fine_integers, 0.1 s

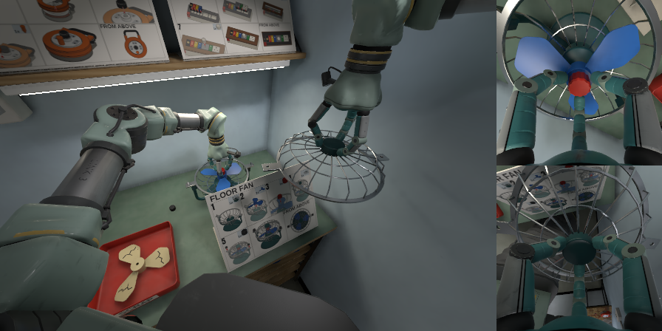R 467 -101 1330, 0 -1 -100, -6 -100 1, 41, tips 0 -28 146, 25 14 145, -25 14 145. L 619 260 1037, 0 0 -100, -95 -30 0, 38, tips 0 27 146, 23 -14 146, -23 -13 146. Base. Head 13 41. Camera 111 19 1541, 74 17 -66, 22 -98 0
46662,-10071,132991,31335,-982,1,4070,0,-2809,14563,2465,1413,14526,-2461,1446,14542,61888,25986,103684,25323,-18563,2,3780,0,2702,14559,2335,-1379,14581,-2318,-1297,14593,0,0,0,2233,7106

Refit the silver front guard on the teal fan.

46634,-10060,133055,31329,-981,7,2587,-100,89,13062,-744,-475,12426,1239,-854,11842,61862,25966,103741,25323,-18568,-1,4048,0,2833,14663,2457,-1445,14685,-2518,-1397,14693,4,-1,1,2214,7100
